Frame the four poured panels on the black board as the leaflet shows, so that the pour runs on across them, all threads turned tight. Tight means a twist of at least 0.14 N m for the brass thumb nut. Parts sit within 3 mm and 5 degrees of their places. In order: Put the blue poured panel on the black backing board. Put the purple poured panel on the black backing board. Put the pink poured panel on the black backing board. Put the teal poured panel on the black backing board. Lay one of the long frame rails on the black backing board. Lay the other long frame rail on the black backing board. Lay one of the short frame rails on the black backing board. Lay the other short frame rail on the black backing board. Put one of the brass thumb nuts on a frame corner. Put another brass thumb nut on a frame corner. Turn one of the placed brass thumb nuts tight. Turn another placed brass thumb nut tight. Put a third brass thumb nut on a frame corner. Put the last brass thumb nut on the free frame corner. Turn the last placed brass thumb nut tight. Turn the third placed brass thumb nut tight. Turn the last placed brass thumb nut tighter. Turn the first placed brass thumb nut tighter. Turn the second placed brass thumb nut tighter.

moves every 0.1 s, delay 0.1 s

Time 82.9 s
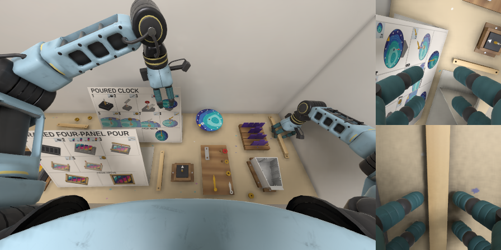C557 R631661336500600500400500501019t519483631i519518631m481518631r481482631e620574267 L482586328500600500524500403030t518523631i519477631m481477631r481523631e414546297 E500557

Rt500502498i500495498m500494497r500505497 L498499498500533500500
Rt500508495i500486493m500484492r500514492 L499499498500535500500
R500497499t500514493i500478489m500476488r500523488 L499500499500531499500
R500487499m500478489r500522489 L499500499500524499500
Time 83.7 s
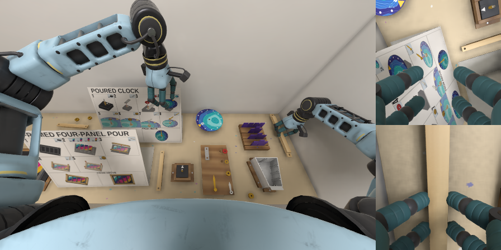C557 R629649336500600500400500497014t519485630i519515630m481515631r481485630e623569263 L481585328500600500468500405030t518523631i519477631m481477631r481523631e413547297 E500557

R453440502500485500500 L499500499
R447440502500483500500
R444440503499482501500e500486505
R445440503499482501500
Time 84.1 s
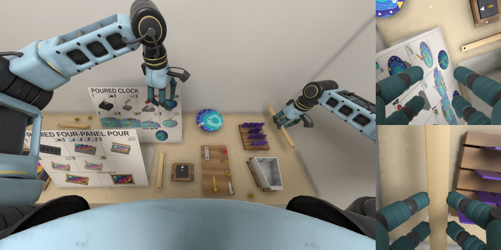C557 R614631337501600501402501481014t519485630i519515630m481515631r481485630e625563262 L482586328500600499468499405030t518523631i519477631m481477631r481523631e413547297 E500557

R444441503499482501500
R444441502499482500500
R444441502499482500500
R445441502499482500500
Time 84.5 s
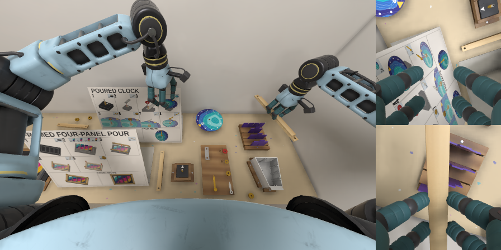C557 R593609338501600500409501458014t519485630i519515630m481515631r481485630e623560267 L482586328500600500468500405030t518523631i519477631m481477631r481523631e413547297 E500557

R446443502499483501500
R452450502500485501500
R459458502500487501500
R470469501500490500500e487489519
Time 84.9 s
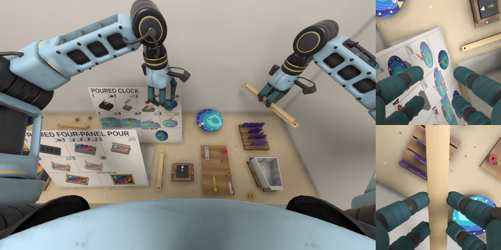C557 R578593339500600500417500444014t519485630i519515630m481515631r481485630e617557277 L482586328500600500468500405030t518523631i519477631m481477631r481523631e414547297 E500557

R480478500500493500500e490488514
R489488499e495491507
hold
hold
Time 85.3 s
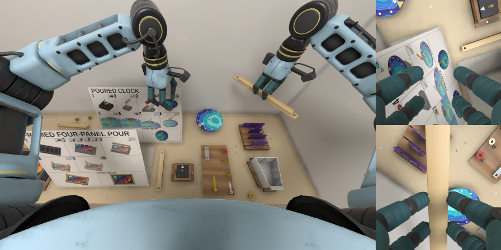C557 R572586339500600500422500437014t519485630i519515630m481515631r481485630e615554280 L482586328500600500468500405030t518523631i519477631m481477631r481523631e414547297 E500557

hold
hold
B500504500
B499511500
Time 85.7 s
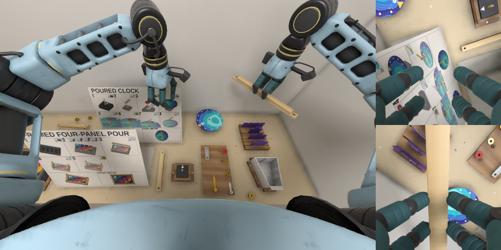C557 R571586339500600500422500437014t519485630i519515630m481515631r481485630e614554280 L482586328500600500468500405030t518523631i519477631m481477631r481523631e413547297 E500557

B497519500
B496526500
B495533500
B495540500
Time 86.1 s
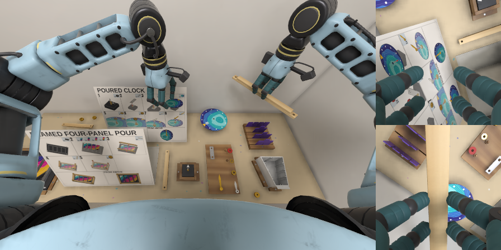C557 R571586339500600500422500437014t519485630i519515630m481515631r481485630e614554280 L481586328500600500468500405030t518523631i519477631m481477631r481523631e412547297 E500557

B494547500
B493553500
B492558501
B492562501
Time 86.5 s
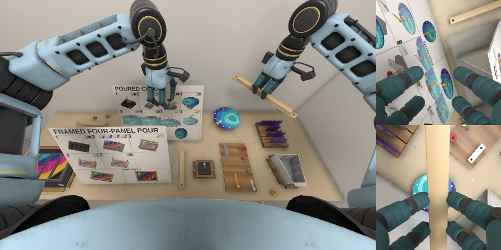C557 R571586339500600500422500437014t519485630i519515630m481515631r481485630e614554280 L481586328500600500468499405030t518523631i519477631m481477631r481523631e413547297 E500557

B492565500
B491568500
B490570500
B490572500
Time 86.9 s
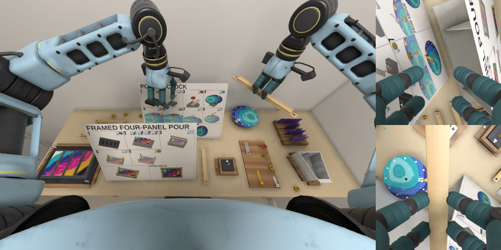C557 R572586339500600500422500437014t519485630i519515630m481515631r481485630e615554280 L482586328500600500468499405030t518523631i519477631m481477631r481523631e413547297 E500557

B491572500
B491571501
B491569501
B491566500
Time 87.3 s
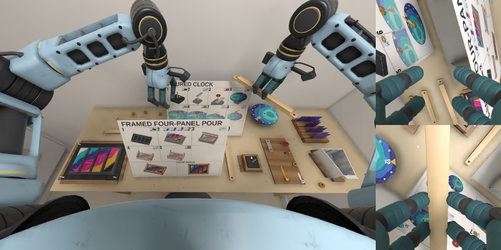C557 R572586339500600500422500437014t519485630i519515630m481515631r481485630e615554280 L482586328500600500468500405030t518523631i519477631m481477631r481523631e414547297 E500557

B492563500
B492559500
B493555500
B493549500
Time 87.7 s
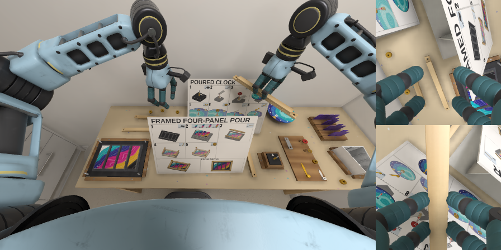C557 R572586339500600500422500437014t519485630i519515630m481515631r481485630e615554280 L482586328500600500468500405030t518523631i519477631m481477631r481523631e414547297 E500557

B494543500
Rt500512495i500479489 B495536500
B496529500
B497521500
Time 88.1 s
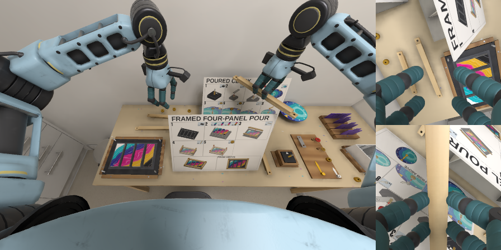C557 R572585339500600500422500437014t519484630i519515630m481515631r481485630e616554280 L482586328500600500468500405030t518523631i519477631m481477631r481523631e415547297 E500557

B499514500
hold
hold
hold
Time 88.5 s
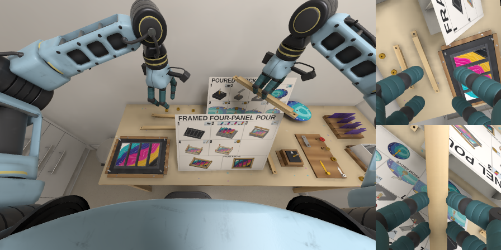C557 R572586339500600500422500437014t519484630i519515630m481515631r481485630e616554280 L482586328500600500468500405030t518523631i519477631m481477631r481523631e414547297 E500557

hold
hold
hold
hold
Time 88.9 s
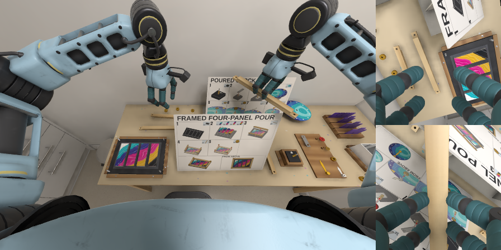C557 R572586339500600500422500437014t519484630i519515630m481515631r481485630e615554280 L482586328500600500468500405030t518523631i519477631m481477631r481523631e414547297 E500557

hold
hold
hold
hold
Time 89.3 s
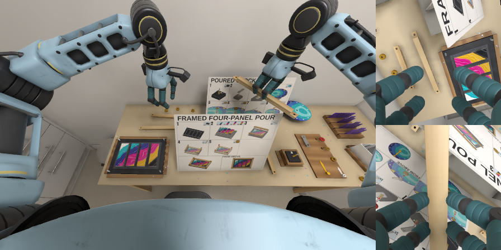C557 R572586339500600500422500437014t519484630i519515630m481515630r481485630e615554280 L482586328500600500468500405030t518523631i519477631m481477631r481523631e413547297 E500557

hold
L496509501500498500500
L493522505500497500500
L487540510500494500500
L483554514500492500500
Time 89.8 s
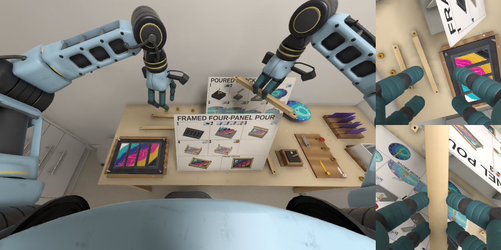C557 R572586339500600500422500437014t519484630i519515630m481515630r481485630e615554280 L480592330500600499471499404030t518523631i519477631m481477631r481523631e412550297 E500557

L480563517501490500500
L478568518501489500500
L478570518501489500500
L478570518501489500500
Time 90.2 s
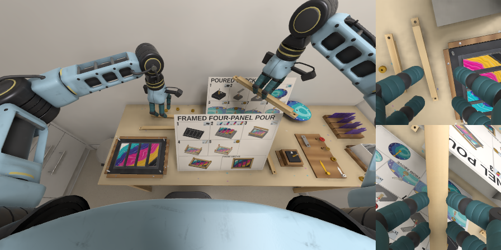C557 R572586339500600500422500437014t519484630i519515630m481515631r481485630e615554280 L473615336500600499483499401030t518523631i519477631m481477631r481523631e409559295 E500557

L478569518501489500500
L479566517501490500500
L482558515501491500500
L485548512501493500500
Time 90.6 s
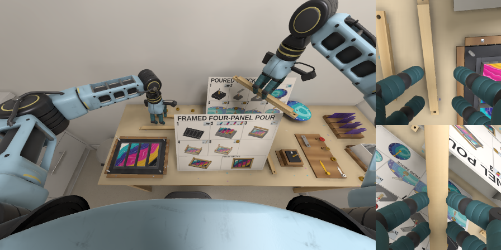C557 R572586339500600500422500437014t519484630i519515630m481515630r481485630e615554280 L466638343500600498496498400030t518523631i519477631m481477631r481523631e410568293 E500557

L489535508502494500500
L492523505
L496512502
hold
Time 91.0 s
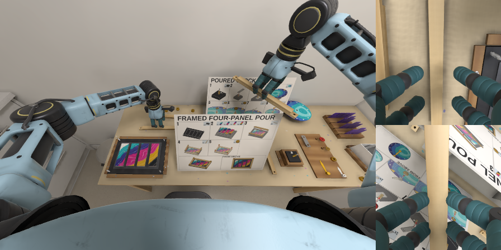C557 R572586339500600500422500437014t519484630i519515630m481515631r481485630e615554280 L463649345499600499501499400030t518523631i519477631m481477631r481523631e411572293 E500557

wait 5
L500499499
hold
hold
L501509499
L501520499
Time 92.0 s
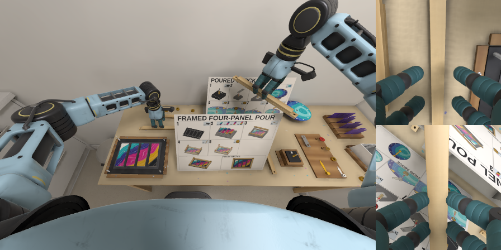C557 R572586339500600500422500437014t519484630i519515630m481515630r481485630e615554280 L463649345500600500501500400030t518523631i519477631m481477631r481523631e411573293 E500557

L501527499
L500528499
L500523499
L499516499
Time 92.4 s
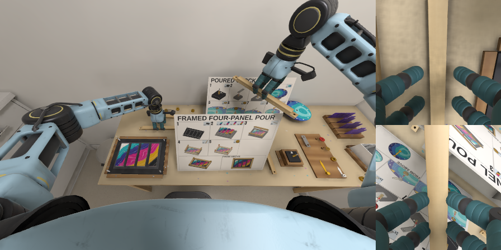C557 R572586339500600500422500437014t519484630i519515630m481515631r481485630e615554280 L463658346499600500501500400030t518523631i519477631m481477631r481523631e414577293 E500557

L499508499
hold
hold
L500500499
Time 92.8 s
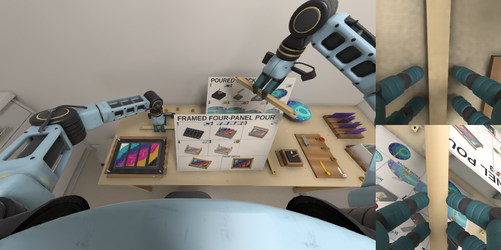C557 R572586339500600500422500437014t519484630i519515630m481515630r481485630e615554280 L463661346500600500501500400030t518523631i519477631m481477631r481523631e415578293 E500557

hold
Lt500493500i500506500m500506500r500493500
Lt500487500i500512500m500512500r500488500
Lt500493500i500507500m500507500r500493500
Lt500495498i500508498m500507498r500492498
Lt500490495i500516493m500515493r500485493
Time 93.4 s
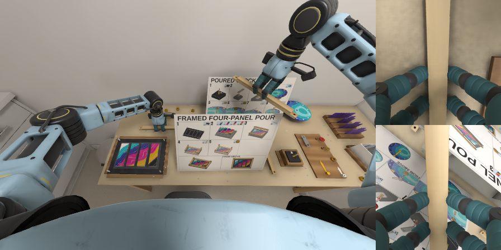C557 R572586339500600500422500437014t519484630i519515630m481515630r481485630e615554280 L463661346500600500501500400017t518516632i519483632m481483632r481516632e415578293 E500557

Lt500485492i500524488m500523488r500477488
L499497499m500523489
L499488499
L499477499t500486494
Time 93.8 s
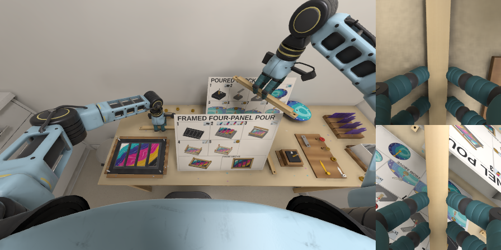C557 R572586339500600500422500437014t519484630i519515630m481515630r481485630e615554280 L463661346499600500501500400014t518515630i519484631m481484631r481515631e415577293 E500557

L499461498
L494452494
L478461481
L459477466
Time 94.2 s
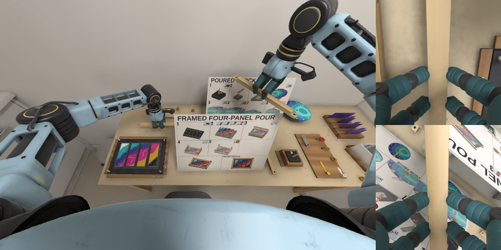C557 R572586339500600500422500437014t519484630i519515630m481515631r481484630e615554280 L462648345500600501501501400014t518515630i519484631m481484631r481515631e408571291 E500557

L447492456
L445499454
L453506460
L464512469498501500500
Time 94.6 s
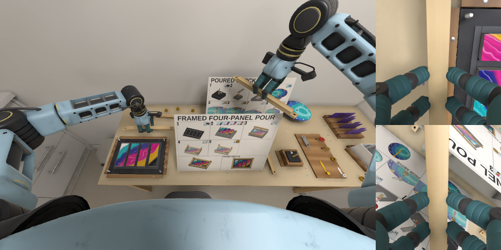C557 R572586339500600500422500437014t519484630i519515630m481515630r481484630e615554280 L444645329500600501501501400014t518515630i519484631m481484631r481515631e392568277 E500557

L479516481
L490516490
L496511496
hold
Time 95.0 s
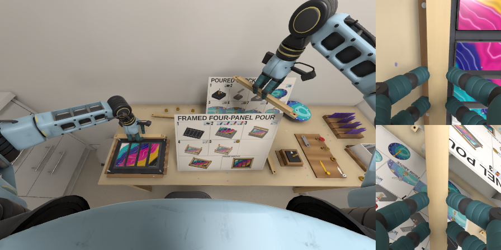C557 R572586339500600500422500437014t519484630i519515630m481515630r481484630e615554280 L439650325500600500500500400014t518515630i519484631m481484631r481515631e388569273 E500557

hold
hold
hold
hold
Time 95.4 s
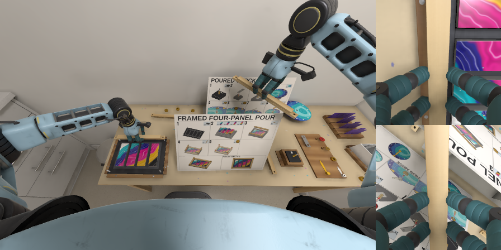C557 R572586339500600500422500437014t519484630i519515630m481515630r481484630e615554280 L438650324500600499500499400014t518515630i519484631m481484631r481515631e388569273 E500557

L501502499
L501504500
L501506500
L501506500500500501500t500487495i500523488
L501506499
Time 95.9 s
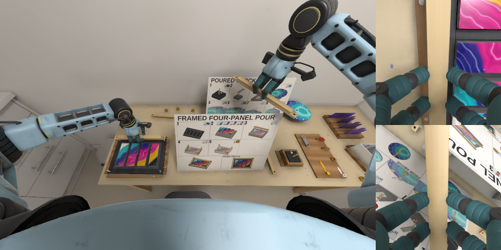C557 R572586339500600500422500437014t519484630i519515630m481515630r481484630e615554280 L439652325500600499500499400014t518515630i519484631m481484631r481515631e389570274 E500557

L501506499
L500506499
L500507500
L500508500
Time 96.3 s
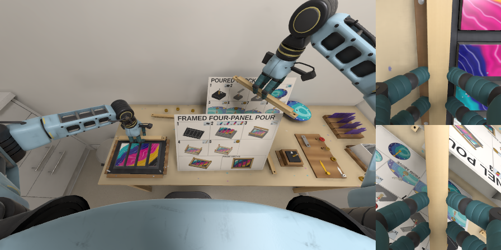C557 R572586339500600500422500437014t519484630i519515630m481515630r481484630e615554280 L439654325499600499500499400014t518515630i519485630m481484631r481515631e390570274 E500557

L501508499
L500499499500500500500
L501497499
hold
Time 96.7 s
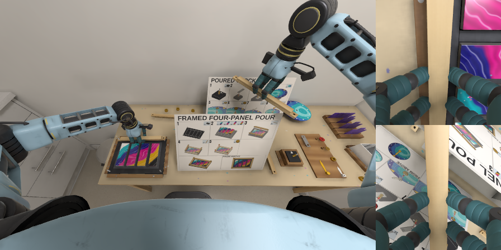C557 R572586339500600500422500437014t519484630i519515630m481515630r481484630e615554280 L439655325500600499500499400014t518515630i519485630m481484631r481515631e390571274 E500557

hold
hold
hold
hold
L501494499
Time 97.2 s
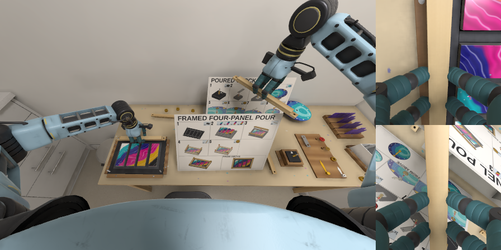C557 R572586339500600500422500437014t519484630i519515630m481515630r481484630e615554280 L439655325500600499500499400014t518515630i519485630m481484631r481515631e390571274 E500557

L501489499i500522490m500523489
L500486499
L500488499
L500492499
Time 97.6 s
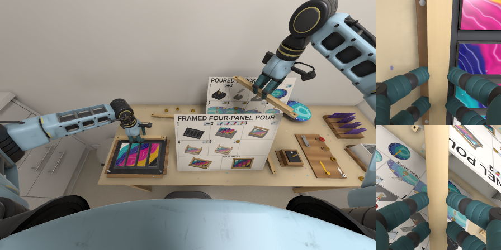C557 R572586339500600500422500437014t519484630i519515630m481515630r481484630e615554280 L439651325500600499500499400014t518515630i519485630m481484631r481515631e389569274 E500557

L500496499500500501500
hold
hold
hold
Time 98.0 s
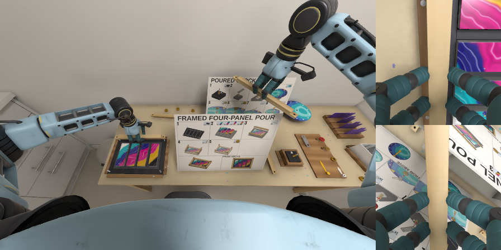C557 R572586339500600500422500437014t519484630i519515630m481515630r481484630e615554280 L439650325499600499500499400014t518515630i519485630m481484631r481515631e389569274 E500557

L500501499
L500503499
L499505499500501500500
L499506498
L499506498
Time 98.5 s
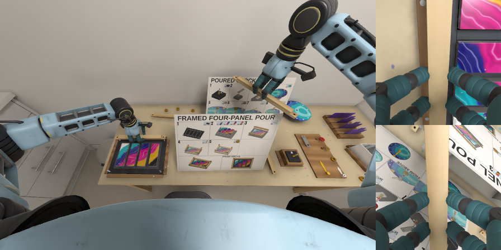C557 R572586339500600500422500437014t519484630i519515630m481515630r481484630e615554280 L439652325499600499499499400014t518515630i519485630m481484631r481515631e389570274 E500557

L500506499
L500506499
L500507500
L500507499
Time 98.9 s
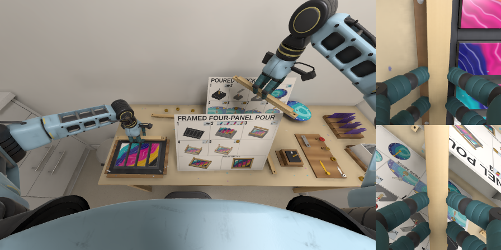C557 R572586339500600500422500437014t519484630i519515630m481515630r481484630e615554280 L439654325499600499499499400014t518515630i519485630m481484631r481515631e390571274 E500557

L500507499
L500507499
L500507500
L500499499500500500500
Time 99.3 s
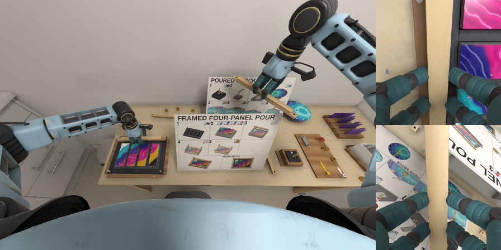C557 R572586339500600500422500437014t519484630i519515630m481515630r481484630e615554281 L439656325499600499499499400014t518515630i519485630m481485631r481515631e390571275 E500557

hold
hold
hold
hold
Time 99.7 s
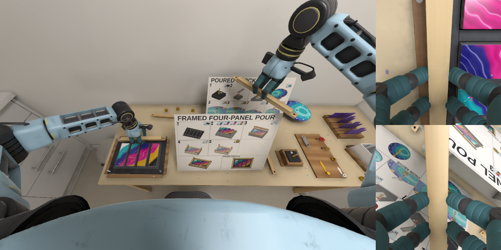C557 R572586339500600500422500437014t519484630i519515630m481515630r481484630e615554280 L439656325500600499499499400014t518515630i519485630m481485630r481515631e390571274 E500557

hold
L500492499501501501500
L500486500
L500484500
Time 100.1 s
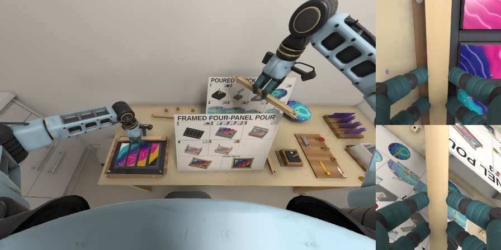C557 R572586339500600500422500437014t519484630i519515630m481515630r481484630e615554280 L438654325499600500499500400014t518515630i519484630m481485630r481515631e389570274 E500557

Rt500511496m500478489r500521491 L501486499500500500500
L500490499
hold
L500498499
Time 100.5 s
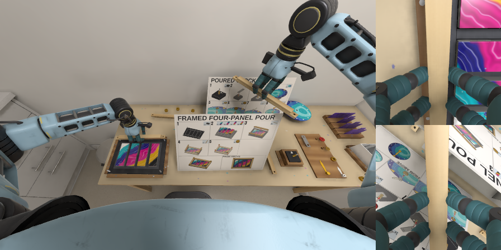C557 R572586339500600500422500437014t519484630i519514630m481514630r481484630e615554280 L439650325499600500499500400014t518515630i519485630m481485630r481515631e389569273 E500557

hold
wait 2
L500501499500500502500
L501502499500499504500t500488496i500522490m500523488r500477489
L501503499501499505500
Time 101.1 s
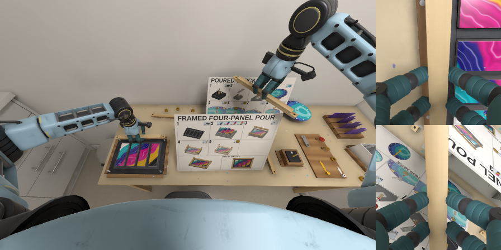C557 R572586339500600500422500437014t519484630i519514630m481514630r481484630e615554280 L439651325498600500499499400014t518515630i519485630m481485630r481515631e389570274 E500557

L502503499501499505500
hold
hold
hold
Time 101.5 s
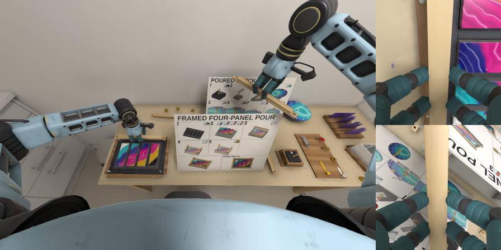C557 R572586339500600500422500437014t519484630i519514630m481514630r481484630e615554280 L439652325492600500500500400014t518515631i519485630m481485630r481515631e391570276 E500557

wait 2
L499500498
L499502498500499500500
L500504498
L500506499
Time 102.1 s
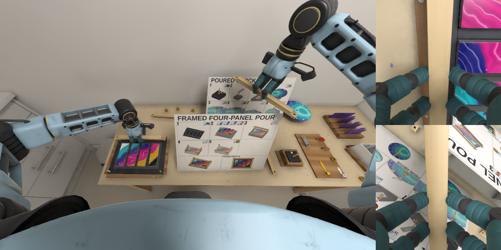C557 R572586339500600500422500437014t519484630i519514630m481514630r481484630e615554280 L439653325492600500501500400014t518515631i519485630m481485630r481515631e391570275 E500557

L500506499
L500507499
L500507499
L500507499
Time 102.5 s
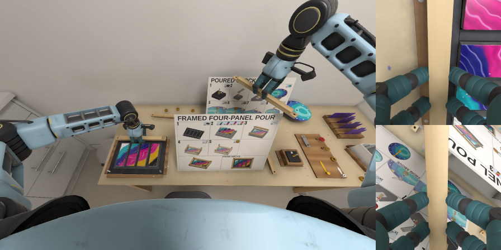C557 R572586339500600500422500437014t519484630i519514630m481514630r481484630e615554280 L439655325492600500501500400014t518515631i519485630m481485630r481515631e391571276 E500557

L500506499
L500506499
L500506499
L500506499
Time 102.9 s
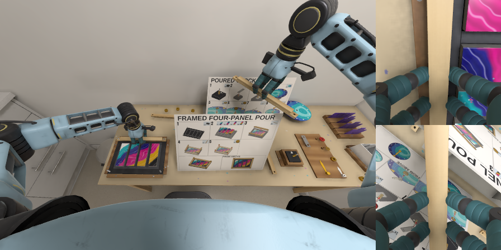C557 R572586339500600500422500437014t519484630i519514630m481514630r481484630e615554280 L439658325492600500501500400014t518515631i519485630m481485630r481515631e392572276 E500557

L500504499
hold
hold
hold
R492499495500497500500 L500500499500501500500t500493498i500512496m500513495r500487495
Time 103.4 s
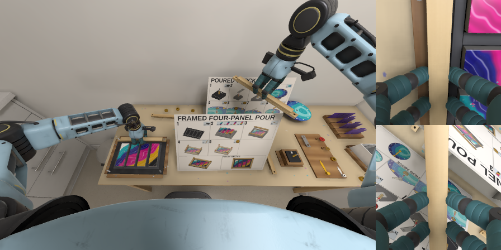C557 R572586339500600500422500437014t519484630i519514630m481514630r481484630e615554280 L439659325492600500501500400014t518515631i519485630m481485630r481515631e392573276 E500557

R483499490500494500500 Lt500499500i500501500m500501500r500499500
R468499483500489500500e495497507 Lt500502500i500498500m500498500r500502500
R457499477500486500500e492493509 L499499499t500504500i500497500m500497500r500503500e501499501
R449499473500484500500e488494513 L499489498500500498500
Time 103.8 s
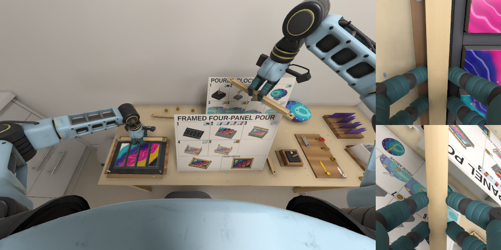C557 R563586335500600500429500429014t519484630i519514630m481514630r481484631e614553282 L439659325492600500500500400018t518516630i519482631m481482631r481517631e392573276 E500557

R449499472500483500500i500480490m500479489r500522489e486496515 L500476499500499496500i500499499
R454499475500484501500e484498516 L507460501500495494500i500501499m500501499e494492496
R462499480499487501500e486495514 L516452504500490494500t500501500i500499500m500499500r500502500e496486501
R473500485499491501500e489494510 L527454506500485496500t500501500
